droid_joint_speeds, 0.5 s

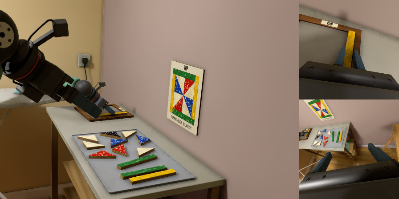R joints -6 76 65 124 -75 93 17, 466 -568 372, 74 32 -60, 31 -94 -12, 110. L joints 107 62 -113 106 -130 52 67, 899 417 35, 76 7 -64, 9 -100 0, 23. Torso joints 467. Base. Camera 311 -1188 540, 44 87 -24, 90 -44 7

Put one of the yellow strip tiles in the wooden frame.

[0.00, 0.00, 0.00, 0.00, 0.00, 0.00, 0.00, 0.00, -0.01, -0.02, 0.00, -0.01, 0.00, 0.00, 0.00, 0.65, 0.000, 0.000, 0.000, 0.000]
